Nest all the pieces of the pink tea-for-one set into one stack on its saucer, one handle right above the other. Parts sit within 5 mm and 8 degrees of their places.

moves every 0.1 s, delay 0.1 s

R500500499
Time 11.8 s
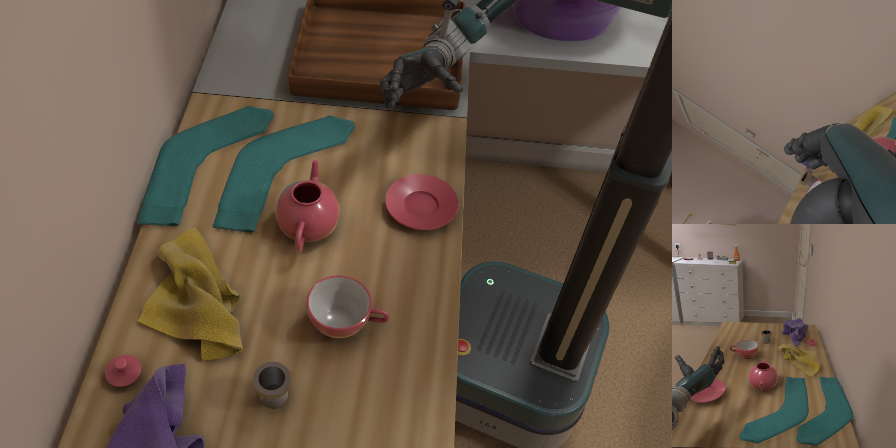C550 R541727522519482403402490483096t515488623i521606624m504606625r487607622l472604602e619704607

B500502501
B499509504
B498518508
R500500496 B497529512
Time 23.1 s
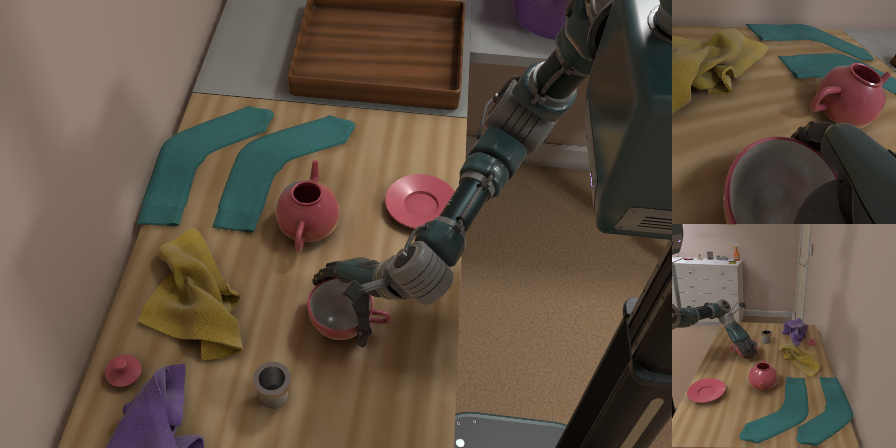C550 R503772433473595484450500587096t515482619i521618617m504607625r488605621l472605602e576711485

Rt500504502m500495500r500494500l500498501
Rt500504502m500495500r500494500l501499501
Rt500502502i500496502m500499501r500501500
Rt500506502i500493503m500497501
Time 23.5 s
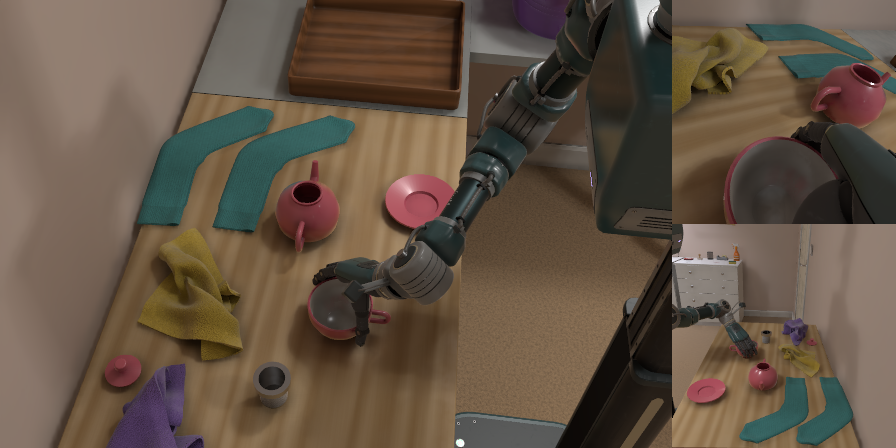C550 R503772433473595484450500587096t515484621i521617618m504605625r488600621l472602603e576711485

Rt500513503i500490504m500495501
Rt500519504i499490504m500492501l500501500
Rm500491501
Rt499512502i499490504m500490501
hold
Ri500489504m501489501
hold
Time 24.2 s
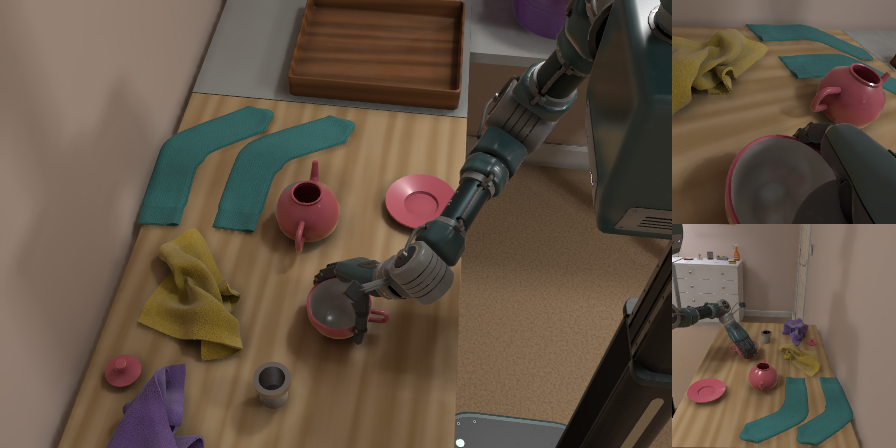C550 R503772433473595484450500587096t516491623i521616618m504606625r488604621l472601604e576711485

Rt498509501i500488505
R501497499
R501491499e497498505
R502482501500501500500
R504474506500503500500
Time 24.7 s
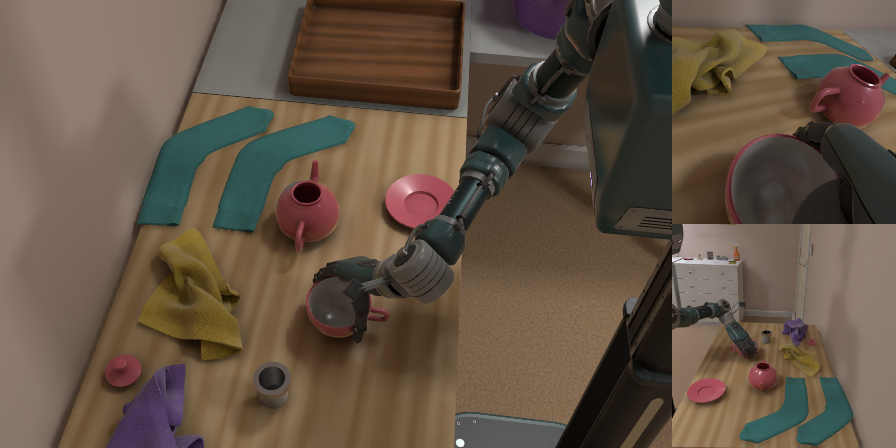C550 R503769434473595484450500587096t516492623i521617618m504607625r488604621l472601604e576711486

R508471515500507500500t497507501i500486505m501487501
R511471527501512500500
R512476535501516500500e510493516
R509482541500519500500e510493517
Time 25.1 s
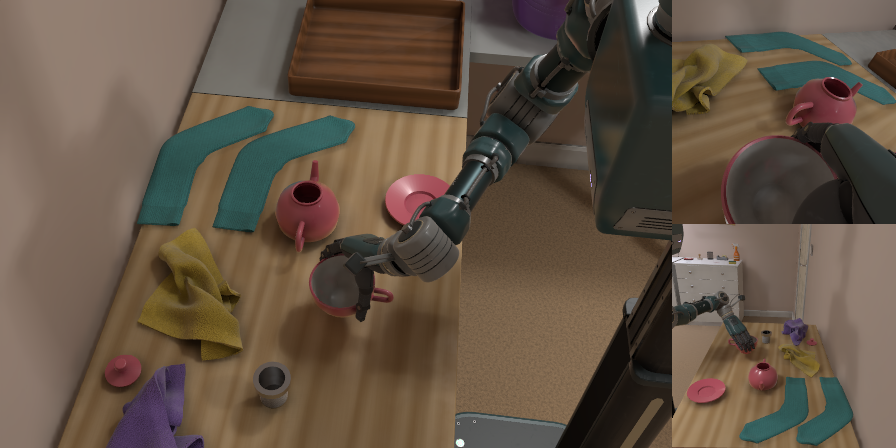C550 R506759442471595488461500592096t515491623i522614619m504606625r488604621l472601604e579709491

R508488543500520500500i498491504m501486501e511493516
R508491544500520500500e513494514
R513493543501519500500e515493514
R519495542501519500500e518493514
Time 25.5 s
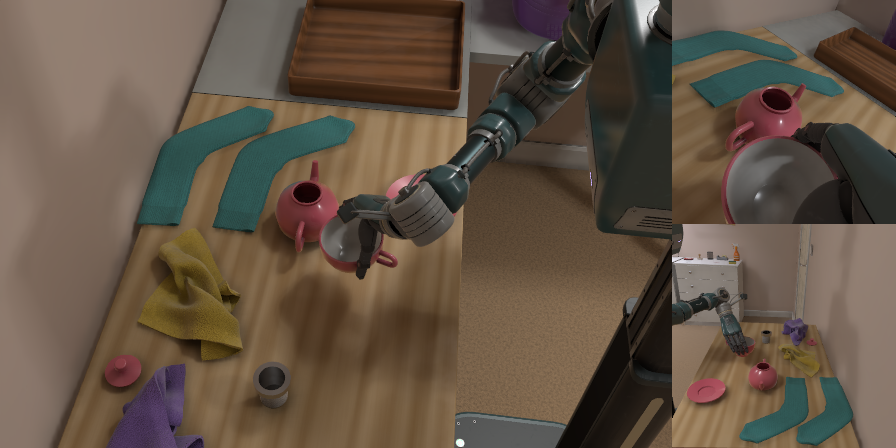C550 R510754462469595496490501600096t514491623i522615619m504606625r488604621l472601604e584706497

R525497541501520500500e522492515
R532499540500520500500e526490515
R538500538500520499500e530488516
R541502536501519499500e537490510
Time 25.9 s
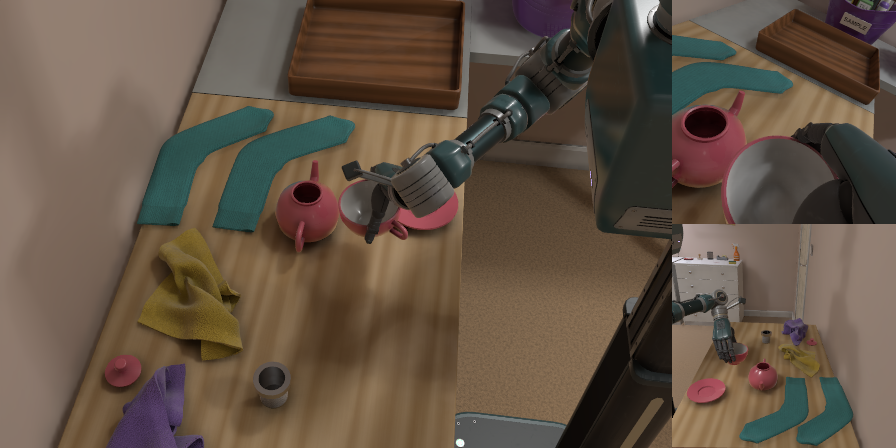C550 R522754479469595504518501598096t514491623i522615619m504606625r488604621l472601604e595703504

R541504535501519500500e545495498
R539508533501518500500e550500487
R533512530501516500500e545503480
R526516526501513499500e534504479
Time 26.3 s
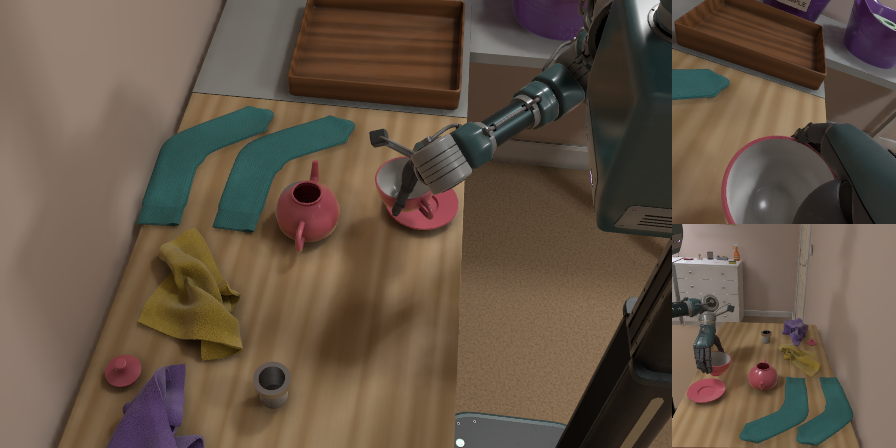C550 R535756492471595511539501592096t514491623i522615619m504606625r488604621l472601604e613702500

R517518519500510500500e520503485
R509519511500506500500e509502492
R503515504t499506501i498488504e502501496
Re499500499
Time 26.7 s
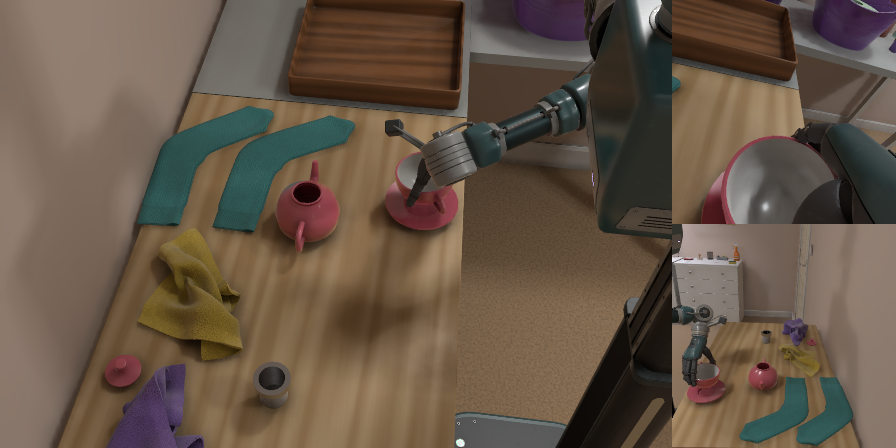C550 R542764499473595514550501587096t514491623i522615619m503606625r488604621l472601604e618703495

R500501499
Ri499491503m502487501
hold
hold
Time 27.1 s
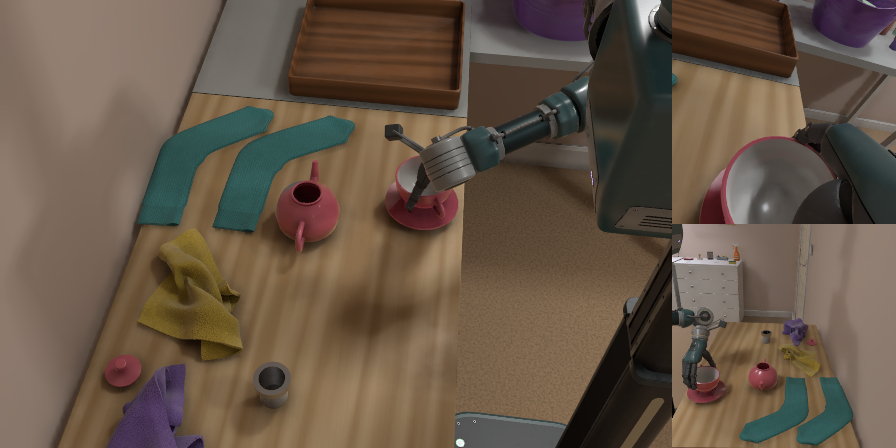C550 R541765499473595515550501587096t515490623i521613619m504606625r488604621l472601604e618703495

R500500499501500501500
R500500498501500502500e505502493
R501501498501500503500e509503489
R501502498502501504500e509503488
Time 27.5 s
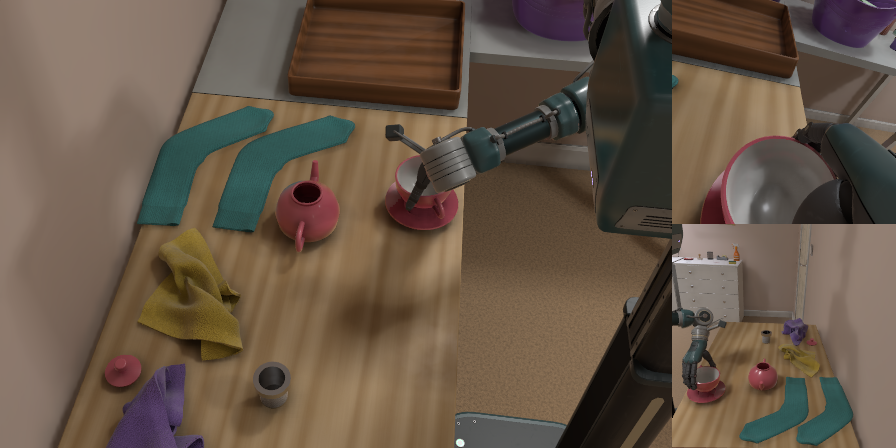C550 R541765499471594515550501587096t515490623i521613619m504606625r488604621l472601604e620704493

R501505499502500504500
R500507499502500504500
R500508499501500502500
R501508499
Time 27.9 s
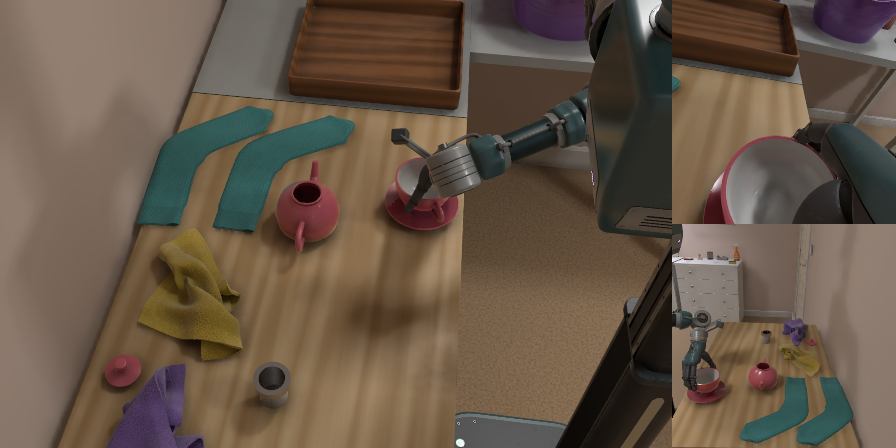C550 R541768499467593518550501587096t515490623i521613619m504606625r488604621l472601604e621704491

R500506499
R500505499
hold
hold
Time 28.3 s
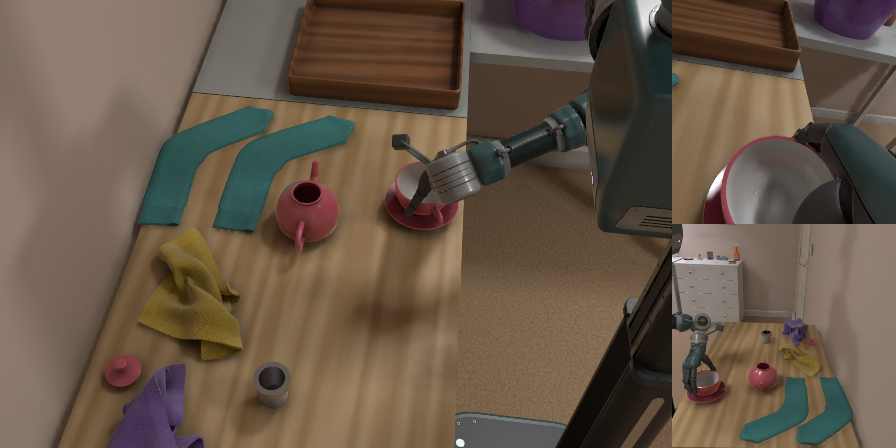C550 R541770499467593518550501587096t515490623i521613619m504606625r488604621l472601604e621705490

hold
Rt499504501i499496502m501493501l500501500
Rt499500500i500500501m500500501
R500498499t500499500i500501500m500501500r500501500
Rt500499500i500500499m500501499r500502500l500501499
Rt500499500i500500498m500502498r500503500l500502499
Rt500499500i500502498m500503498r500503500
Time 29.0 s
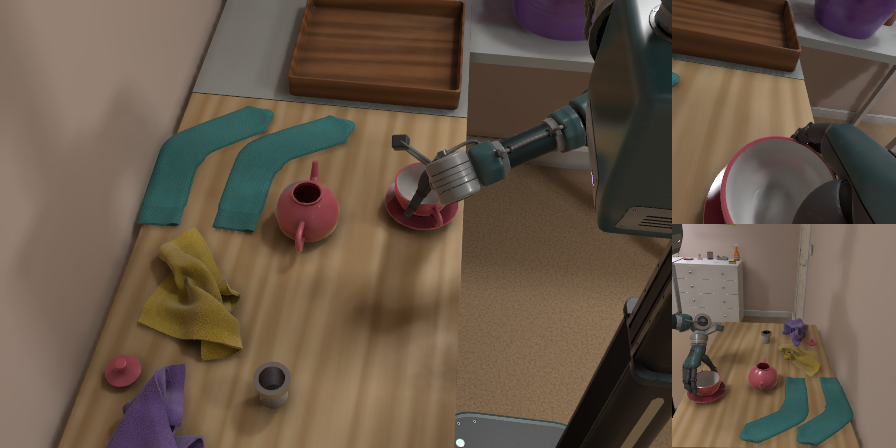C550 R541770499467593518550502587096t515486622i521615618m504608625r488606621l472603603e621705490

Rt501492497i500509493m500508495r500510495l500509494
R501499499t501486492i500513490m501513490r500511493l500510492
R501492499t502483489m501519485r500518488l499513489
R499483499t500484487m500511491r500512491l498513488e505499498
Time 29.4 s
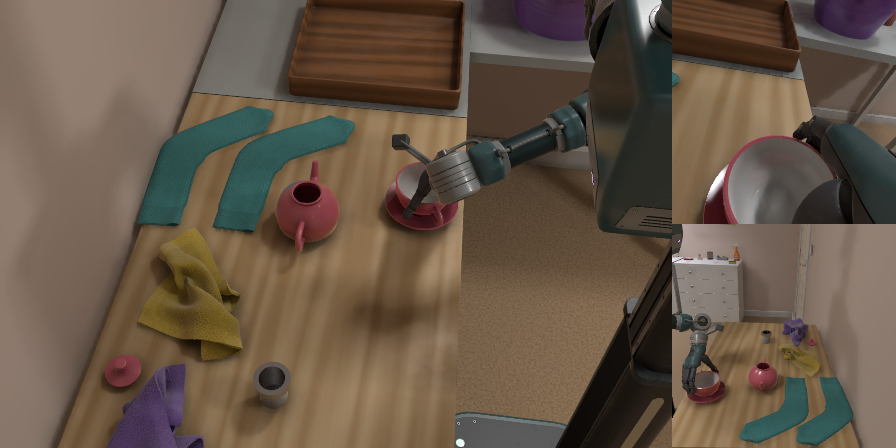C550 R541770499467593518550502587096t516476618i522626610m504619617r488616616l473611598e621704490

R491474497499501500500t499491491m500508494r500508494e501504491
R480469494497501500500t499496495i500501500r500506494e490509490
R464469490495502500500l499504495e472515491
R453473487493503500500e456518491
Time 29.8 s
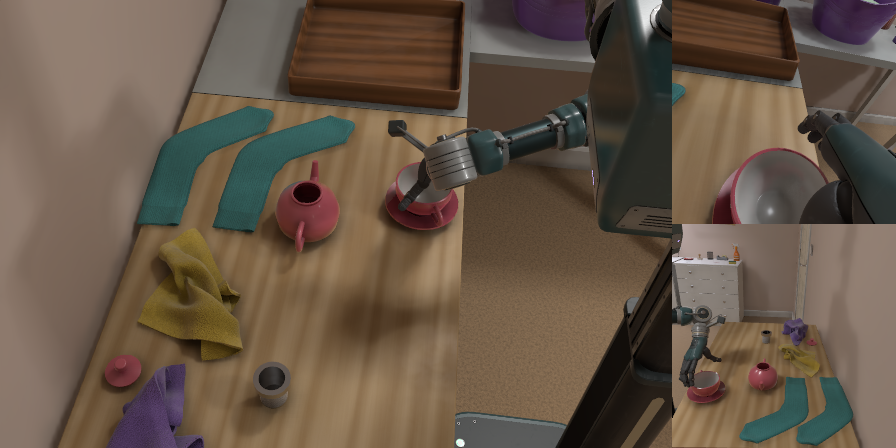C550 R537759498467593516551504586096t515464607i522630607m504630609r487629606l470623587e617708487

R446477486492504500500l499502497e446518489
R445480485492504500500e443515488
R446482485493503501500e442511487
R448483485493503501500
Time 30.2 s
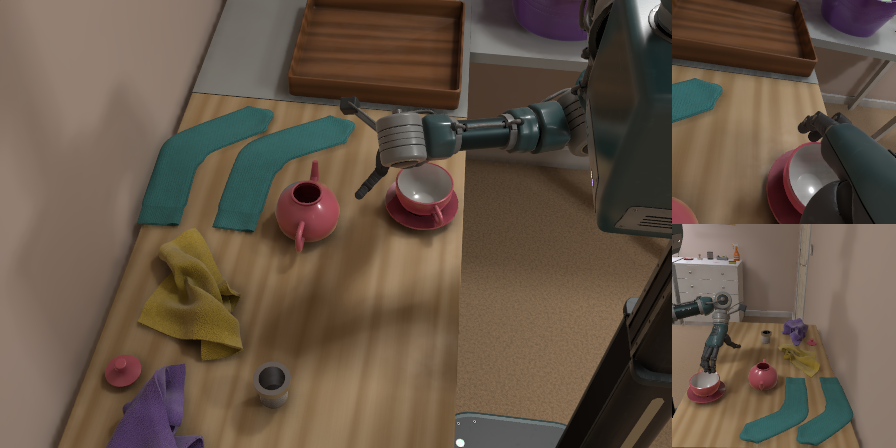C550 R513749491467594506556514582096t515464607i522630607m504630608r487630604l470623586e595714482

R454485487493503500500e450505478
R460487488494503500500e457504470
R468493490495502501500e467502475
R476497492497502501500e475498490
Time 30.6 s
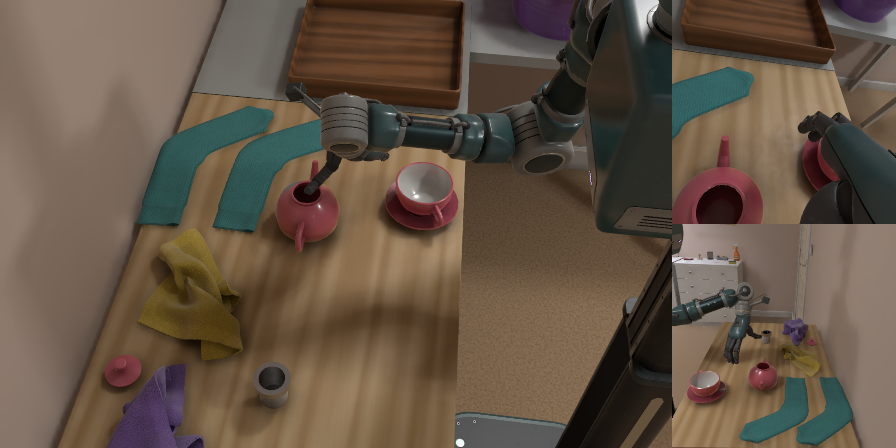C550 R496744486467594499559521578096t515464607i522630607m504630608r487630604l470623586e577715472

R487500496e486497501
hold
hold
hold
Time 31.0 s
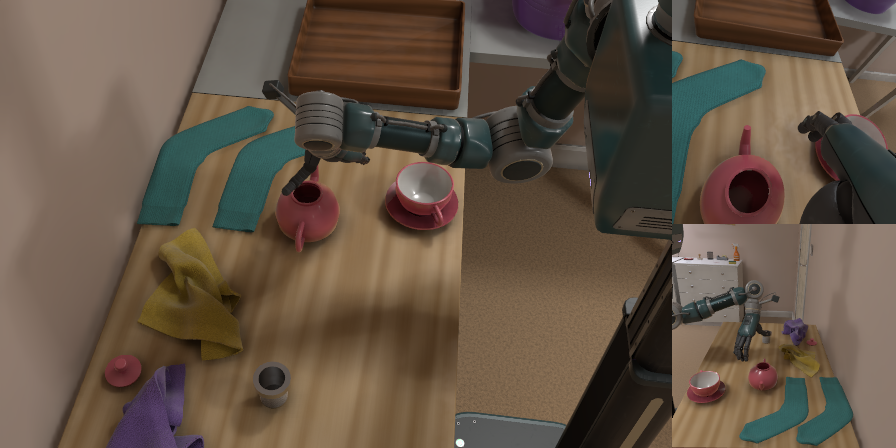C550 R492745486467594498560522577096t515464607i522630607m504630608r487630604l470623586e573715472

hold
R500500499499496500500t500505505i500495505m500495505r500495505l501498502
R500500500499491500500t500503502i499498501m500499500
R500500501500486500500i500497502m500498501r500499501
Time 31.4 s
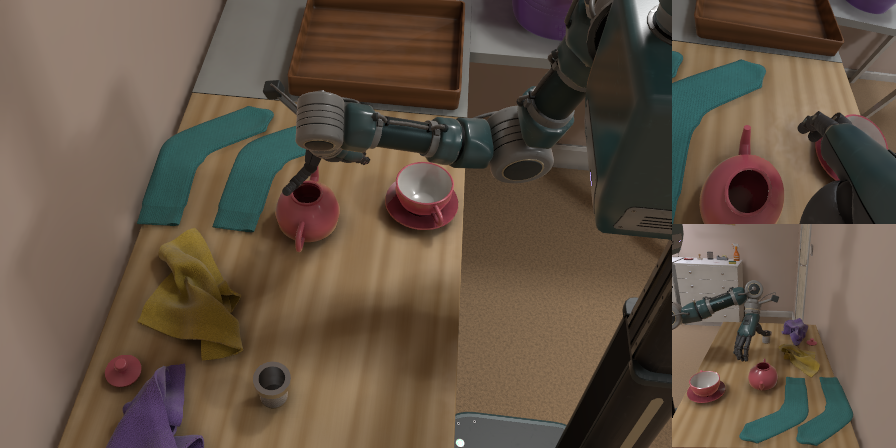C550 R492745485467594496555523580096t515467609i521627610m504628611r487627608l471619590e574715473

R500500502501483500500t500501501i500497502m500499501r500499501
R500501502500481500500t500505504i500495504m500497503r500499501
R499501502500480500500t500502502i500499501
R499501502500480500500t500504502i500498501m500498501l499503497
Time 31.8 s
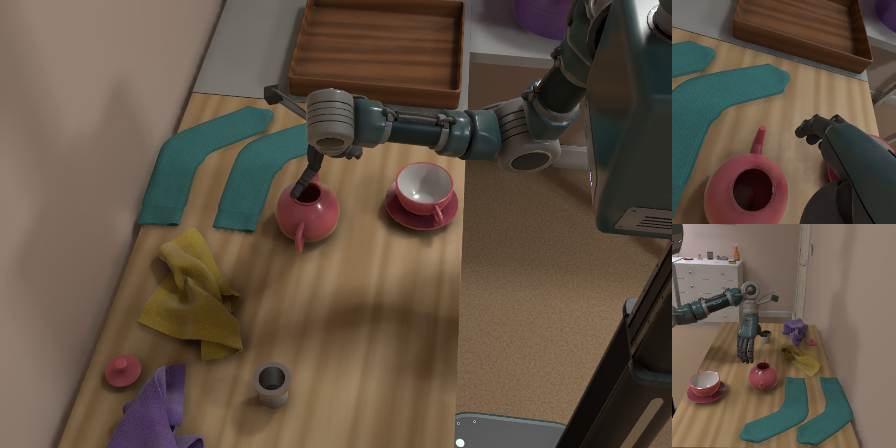C550 R491745486469594488533522592096t515470612i521623613m504626612r488626609l471618591e578714479

R499500501500480501500t500499499i500501499e512494522
R499500501500479501500
R499500502500479500500
R499501502500479500500t500499500i500501500
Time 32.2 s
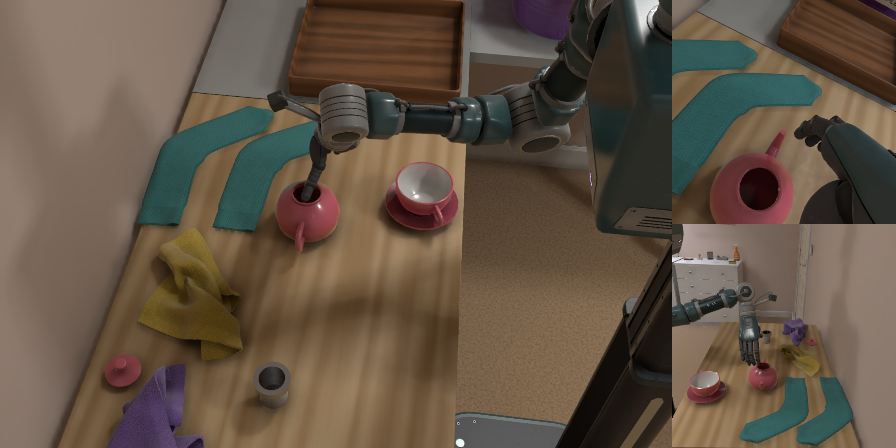C550 R491745487473594480506522597096t515469611i521624612m504625613r488626609l471621588e583711488

R499501502500479500500t500499500
R499501501500480500500
R498500501500480500500
R498501501500479500500
